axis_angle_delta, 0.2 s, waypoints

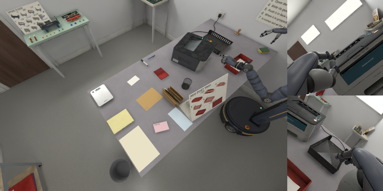R 469 -201 274, 24 14 -96, 96 14 26, 96, tips 15 -13 123, 21 105 125, 4 106 125, -13 106 122, -28 104 102. L 627 274 192, 65 1 -76, -76 0 -65, 0, tips 32 -78 95, 29 -110 122, 5 -40 64, -10 -38 59, -22 -37 54. Base. Camera 475 1381 1084, 38 -30 -87, -67 -74 -4

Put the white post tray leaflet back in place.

right position: 0.0 0.0 -0.1; rotation: -0.29 -0.10 -0.95 0.5; thumb: 0.0 0.1 0.1; index: 0.0 0.1 0.0; middle: 0.0 0.0 0.0; ring: 0.0 0.0 0.0; little: 0.0 0.0 0.0
left position: 0.0 0.0 0.0; gripper: 2.4; thumb: -0.7 5.0 2.9; index: -0.5 0.3 0.2; middle: -0.1 -1.5 4.3; ring: -0.1 -0.6 3.4; little: 0.2 0.2 2.0
base: 0.0 0.0 0.0
